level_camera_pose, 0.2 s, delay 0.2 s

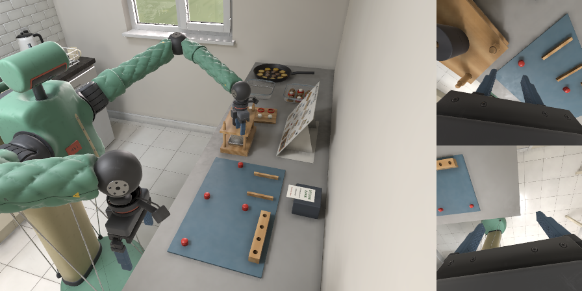R -197 588 427, 0 100 0, -21 0 -98, 110. L 86 843 1251, 0 100 1, 31 1 -95, 53. Base. Camera 1900, -2 60 80, 100 3 0
R451647357500600500479500402110 L522711563500600501531501405053 B500500500

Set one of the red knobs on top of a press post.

L522732549500600500531500405047
